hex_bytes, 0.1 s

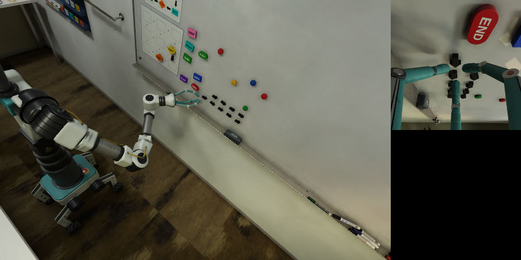R 177 848 867, 97 -5 22, 5 -90 -44, 24, tips 0 -18 200, 16 9 200, -16 9 199. Base. Camera 1819, 15 79 59, 98 -19 0

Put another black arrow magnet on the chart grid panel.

800800800800800800DC5800800800800800800800800800800800800
